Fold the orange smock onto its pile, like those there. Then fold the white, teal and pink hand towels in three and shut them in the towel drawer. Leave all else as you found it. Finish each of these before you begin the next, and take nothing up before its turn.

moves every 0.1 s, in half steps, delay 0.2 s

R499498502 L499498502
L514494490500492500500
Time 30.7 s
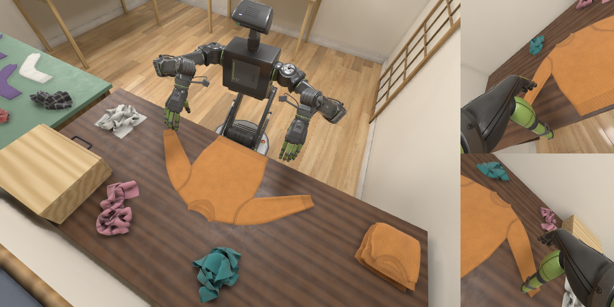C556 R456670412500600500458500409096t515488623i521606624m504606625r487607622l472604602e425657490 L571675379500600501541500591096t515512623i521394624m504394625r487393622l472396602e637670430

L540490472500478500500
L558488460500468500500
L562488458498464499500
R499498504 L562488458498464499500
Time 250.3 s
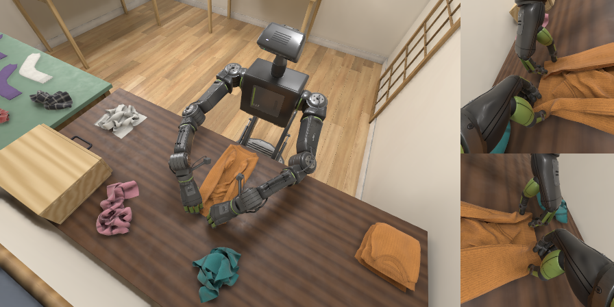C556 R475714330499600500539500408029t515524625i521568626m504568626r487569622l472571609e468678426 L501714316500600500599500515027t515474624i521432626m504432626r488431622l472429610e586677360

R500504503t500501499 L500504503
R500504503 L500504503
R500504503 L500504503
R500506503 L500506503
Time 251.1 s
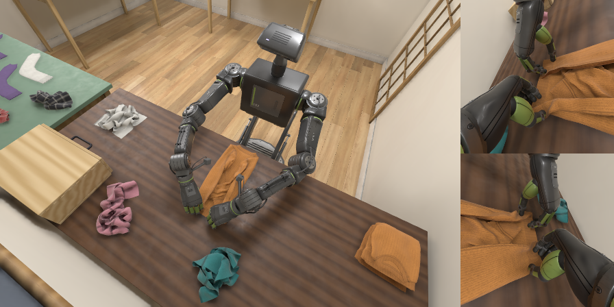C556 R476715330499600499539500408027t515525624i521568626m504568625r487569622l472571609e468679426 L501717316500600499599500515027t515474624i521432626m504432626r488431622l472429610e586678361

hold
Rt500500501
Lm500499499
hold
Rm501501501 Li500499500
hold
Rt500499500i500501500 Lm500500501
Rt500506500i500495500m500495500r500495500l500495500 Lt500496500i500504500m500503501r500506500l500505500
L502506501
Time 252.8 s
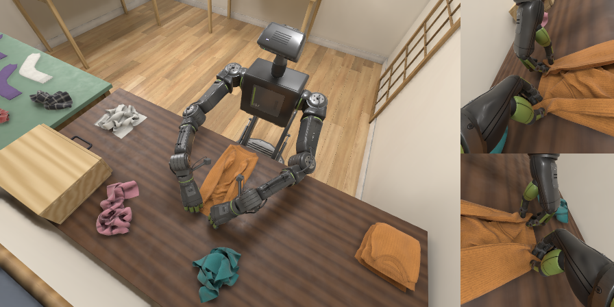C556 R476715330499600499539500408006t515537625i521558625m504557625r487557622l472558609e468679425 L501717316499600499599501515011t515467624i521440626m504442625r488445622l473444609e585678361

Rt500506500i500495500m500495500r500494500l500494500 Lt500494500m500505500r500506499l500505500
R498508503t500508500i500494500m500495500r500494500l500495500 Lt500494500m500506500l500504500
R498508503t501504499i500493499m500499499r500495500 Lt501493500m500506500l500503500
R498508503i500492498 Lt501492499m500506499
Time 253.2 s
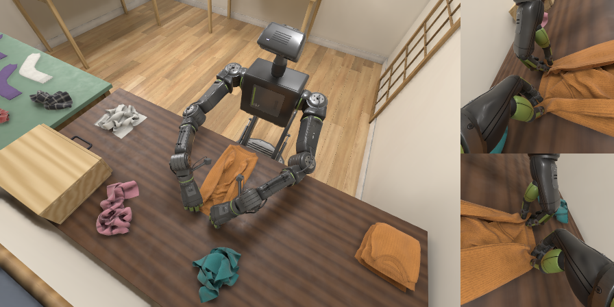C556 R476715330499600499539499408002t514538626i521555626m504555626r487551622l472552610e468679425 L501717316499600499599501515005t514464625i521442626m504446626r488452621l472449609e585678361

R498508503t502523492i499486495m500491497 Lt501489497i500505499m500504498r500499500l501500500
Rt504540483i497479491m500487495 Lt503472488i499514495m501508495
Rt507551473i496473487m501484493 L504508501t506459478i498522491m501512493
Lt507456473i498524488m501514492
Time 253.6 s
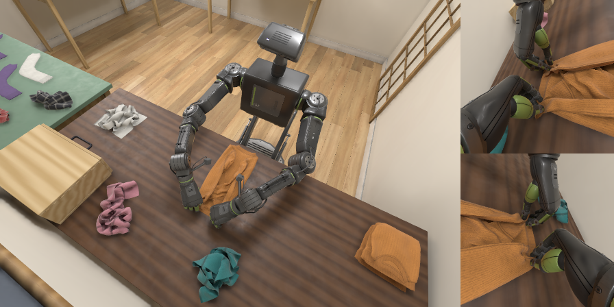C556 R476715330499600499539500408000t515539626i523552626m504553626r487547622l472549609e468679425 L501717316500600499599501515000t515460625i521443626m504448626r488452621l473451609e585678361

Rt507550472i495473486m503484492 Li497523489r500501500
Lt506457474m501515492l499501500
hold
hold
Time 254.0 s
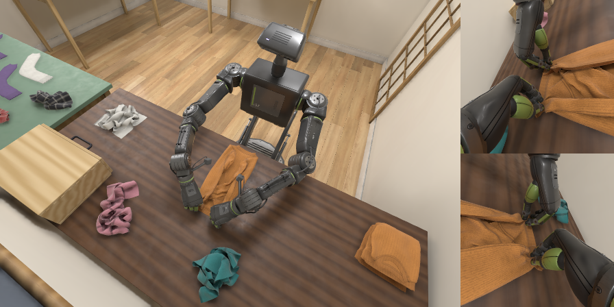C556 R476715330499600499539500408000t514540626i522553626m501552626r487547622l472549609e468679425 L501717316500600499599501515000t516459625i522444626m508447626r488452621l473450609e585678361

hold
hold
hold
hold
R498506503
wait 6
R499498504503502500500 L504496501
R498488506 L504486501501498498500
R498480506 L505476503
R503472507 L505468506
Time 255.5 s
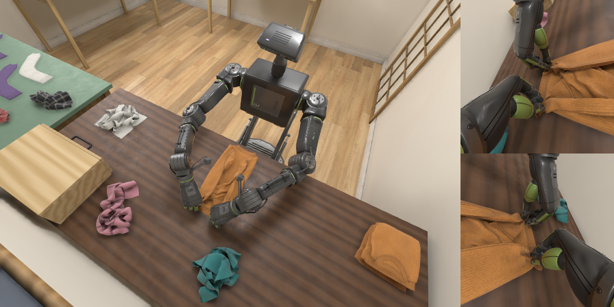C556 R475714330500600501539501408000t514541626i522553626m502553627r487547622l472549609e468678426 L501716316500600500599500515000t516459625i522444626m507447626r488453621l472451609e586678360

R506468509 L507464507501500498500
R506466512 L507466510
R506466512 L508468513
R506466512 L508468513
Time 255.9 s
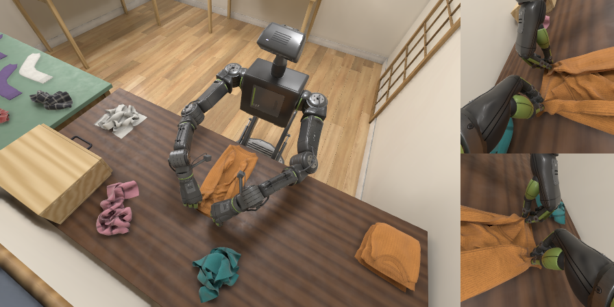C556 R476709332499600501538501408000t514541626i523553626m502553627r487547622l472549609e467677426 L502710317501600501599499516000t516459625i522444625m507447626r488453621l472451609e587676360

R506468512501500498500 L506466512
R506470512 L506468512
R506480509 L504480508
hold
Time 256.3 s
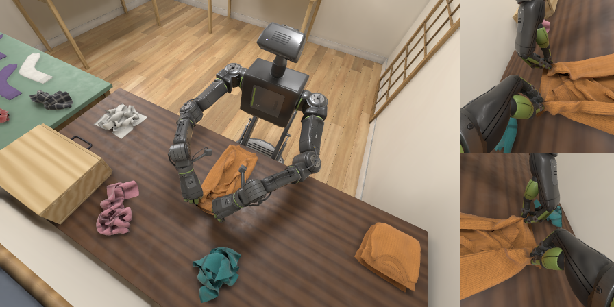C556 R477703334500600501538501408000t514541626i523553626m502553627r487547622l472549609e465675427 L503703319501600500599499516000t516459625i522444625m507447626r488453621l472451609e589673359

hold
hold
hold
hold
hold
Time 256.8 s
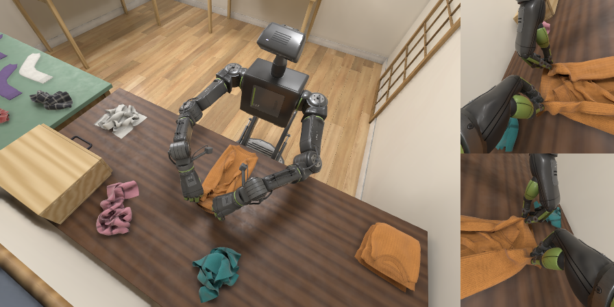C556 R478701334500600501538501408000t514541626i523553626m502553627r487547622l472549609e464674427 L504702320501600501599499515000t516459625i522444625m507447626r488453621l472451609e589673359

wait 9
R510484517 L510484517
R517472532 L518470533499500502500
R519466538499500502500 L524464539
R522468538 L524468539
R522470538498500499500 L522470538
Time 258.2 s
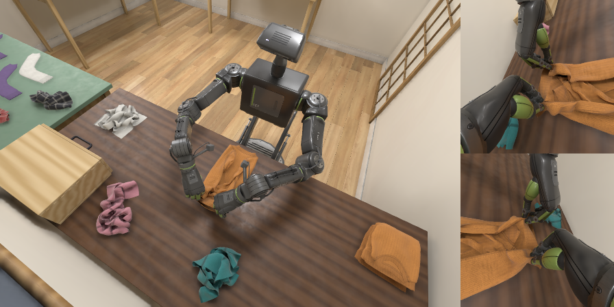C556 R479698337500600501538501408000t514541626i523553626m502553627r487547622l472549609e462674429 L505699323501600500599499516000t516459625i522444625m507447626r488453621l472451609e593673358

R523472541 L523472541
R527476549e477498525 L527476549e536496494
R529480555 L532480555
R531484559 L534484559
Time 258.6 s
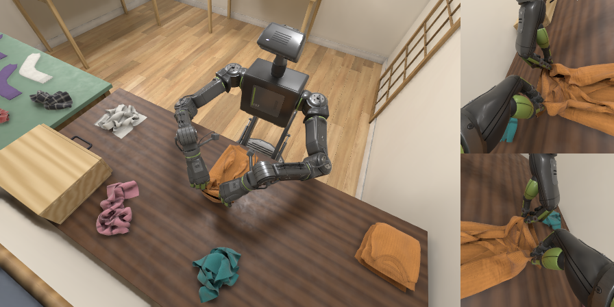C556 R484692345500600499538500408000t514541626i523553626m502553627r487547622l472549609e457675434 L510693331500600500599500516000t516459625i522444625m507447626r488453621l472451609e599673356

R535486562 L535486562
R536490560 L533490560
R534490559 L534490559500502500500
R531494557502496501500 L531494557501504498500
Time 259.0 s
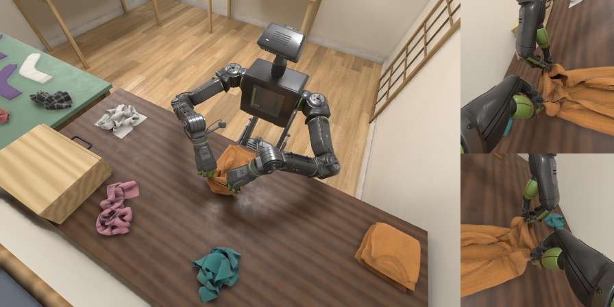C556 R490689358500600499538499408000t514541626i522553626m502553627r487547622l472549609e452676441 L517690343500600500599500516000t516459625i522444625m507447626r488453621l472451609e608673356

R529498555504494501500 L529498555502506497500
R526502553504494501500 L528502554502506497500
R526504553504494501500 L526504553501506496500
R526504553504492501500 L526504553501508496500
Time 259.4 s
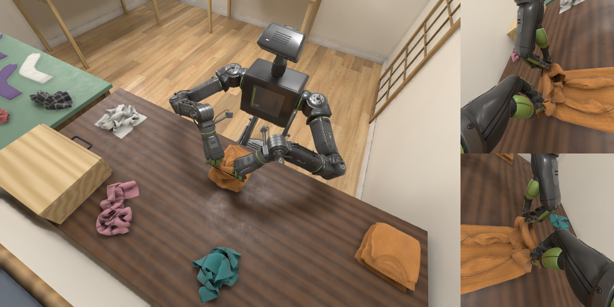C556 R497688370499600500540501409000t514541626i523553626m502553627r487547622l472549609e449677445 L523689355501600500599499513000t516459625i522444625m507447626r488453621l472451609e614674356

R527502551503492502500 L527504551501508496500
R526504550503492502500 L526506550501508496500e514498500
R526508550504494501500 L526508550e516498502
R527512549503496500500 L525512547501504498500
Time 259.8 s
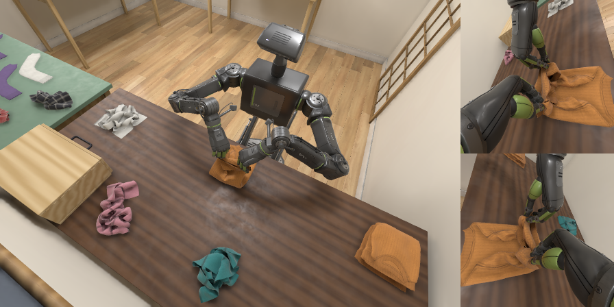C556 R503689381498600503545503411000t514541626i523553626m502553627r487547622l472549609e447678449 L529690366503600500600497508000t516459625i522444625m507447626r488453621l472451609e618675356

R525516545 L525516545
R523520543 L523520543
R523520541 L523520541
R521520540 L522520538
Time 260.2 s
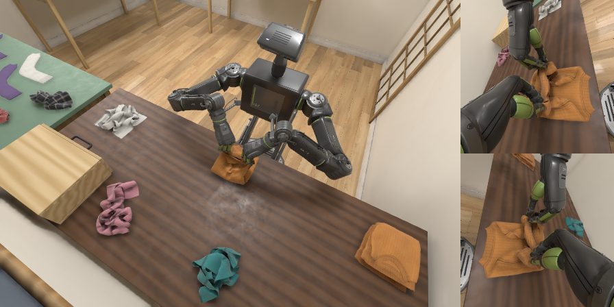C556 R509693392497600504548505412000t514541626i523553626m502553627r487547622l472549609e446680453 L535693378505600500600495505000t516459625i522444625m507447626r488453621l472451609e622677357

R520520537 L520520537
R518520530 L516520529
R514520522 L513522524
R510520517 L510520520
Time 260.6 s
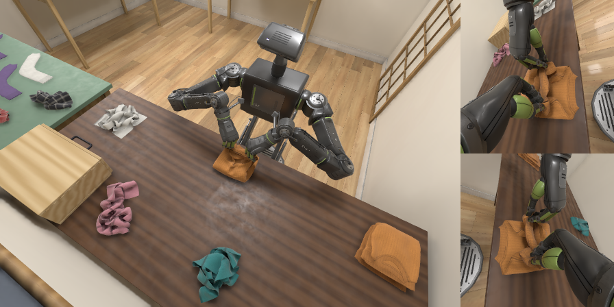C556 R513697400497600504548505412000t514541626i523553626m502553627r487547622l472549609e445682455 L539697385505600501600495505000t516459625i522444625m507447626r488453621l472451609e625679358

R508518516 L510518517
R510520517 L510520514
R510520517 L510520514
R508518516 L508520516
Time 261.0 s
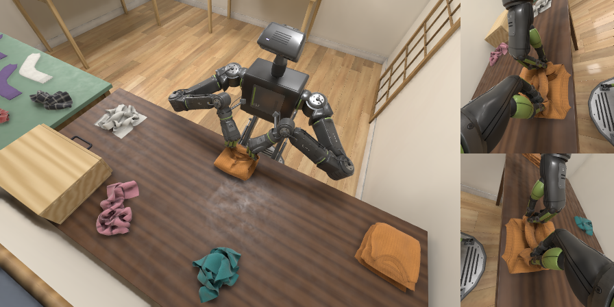C556 R515702404498600504548505412000t514541626i523553626m502553627r487547622l472549609e445686458 L542703389505600501600495505000t516459625i522444625m507447626r488453621l472451609e627682359

R508518516 L508516516
L505510511
R502502504
hold
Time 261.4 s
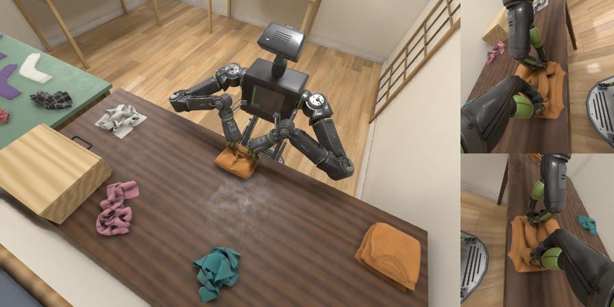C556 R517707407497600504548505412000t514541626i523553626m502553627r487547622l472549609e445688460 L543707392505600501600495505000t516459625i522444625m507447626r488453621l472451609e629684360

hold
hold
hold
hold
L502498501
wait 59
R502498511 L507496507
R503496520 L515496513
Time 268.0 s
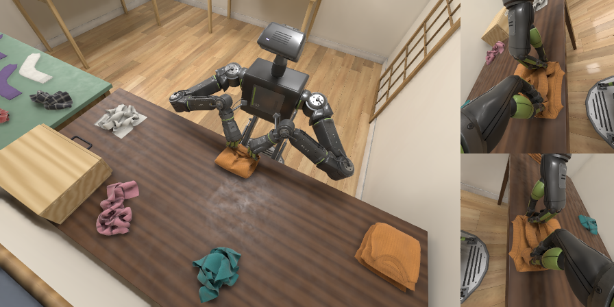C556 R517707407497600504548505412000t514541626i523553626m502553627r487547622l472549609e445688460 L543707392505600501600495505000t516459625i522444625m507447626r488453621l472451609e629684360

R505496523 L518496516
R505496523 L517496514
R505498521 L514498515
R503500517 L511500513
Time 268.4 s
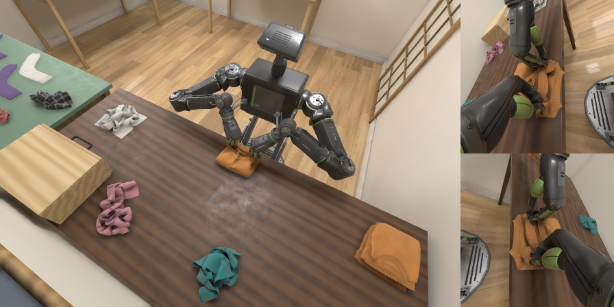C556 R518706411497600504548505412000t514541626i523553626m502553627r487547622l472549609e444688461 L546707395505600501600495505000t516459625i522444625m507447626r488453621l472451609e631684360

R501502508502500501500 L507500507
R500500503
hold
hold
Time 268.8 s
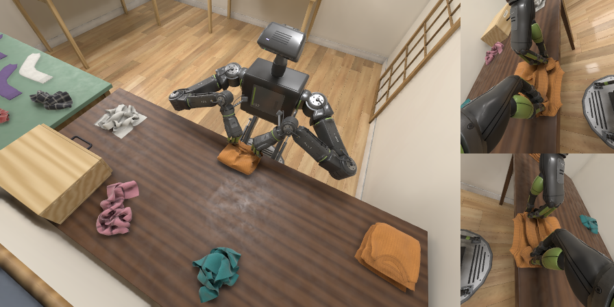C556 R518707413497600505548505412000t514541626i523553626m502553627r487547622l472549609e444688462 L548707397505600501600495505000t516459625i522444625m507447626r488453621l472451609e631684360

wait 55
R499504502 L501504498
R496510499 L499510494
R495512497 L497512493
R495510497 L499512494
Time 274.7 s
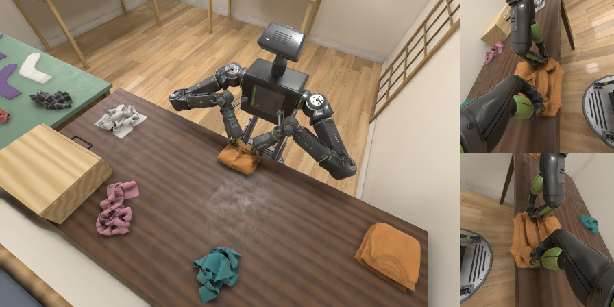C556 R518707413497600505548506412000t514542626i522553626m502553627r487547622l472549609e444688462 L548707396505600501600495505000t516459625i522444625m507447626r488453621l472451609e632684360

hold
L501502498
R500500500
hold
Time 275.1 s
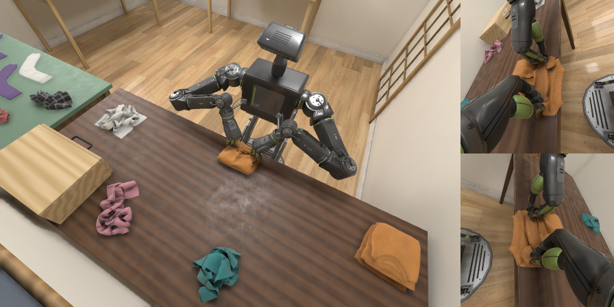C556 R517709412497600505548506412000t514542626i522553626m502553627r487547622l472549609e444689464 L547710395505600501600495505000t516459625i522444625m507447626r488453621l472451609e633685361

hold
R499498502
hold
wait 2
Rt507546474i496474487m503485492r500501500 Lt505459475i498521489m498515492r500499501l500499500
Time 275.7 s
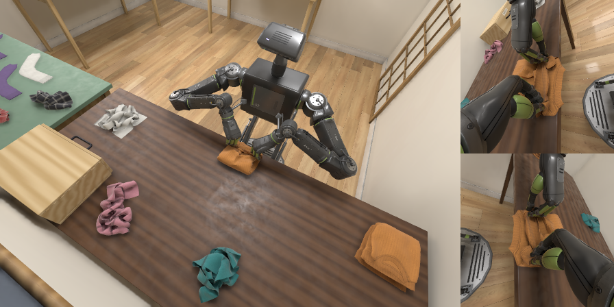C556 R517709412497600505548506412000t514542626i522553626m502553627r487547622l472549609e444689464 L547710395505600501600495505000t516459625i522444625m507447626r488453621l472451609e633685361

Rt505528487i498488495m502496496r500508501l499507501 Lt502476488i498510495m497505496r499491502l498493501
Rt502495498i499509499m502512499r499519501l498520501 Lt500504498i500492499m498487499r499479502l498482501
Rt502480499i499519500m502519499r500525500l499523500 Lt500522500i501483500m501479499r499477501l500475500
Rt502474499i499522499m502516499r501518499l501519499 Lt500526500i501482500m501480499r501485499
Ri499518499m501514500l502510499 Lr501492498l501490499
